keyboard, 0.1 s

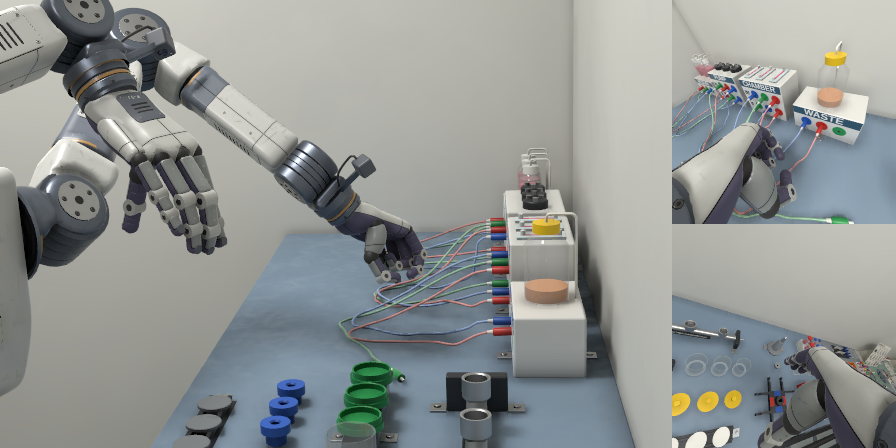R -174 269 1056, 0 100 0, 78 0 -62, 96, tips 15 -12 123, 21 106 124, 4 106 125, -13 107 122, -28 104 102. L 77 503 1578, 26 90 -34, -74 -4 -67, 6, tips 17 -32 106, 18 -62 107, 6 -43 74, -10 -40 66, -21 -39 60. Base. Camera 614, -1 25 97, 100 5 0

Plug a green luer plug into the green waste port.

L> a10 f3 s14 e4
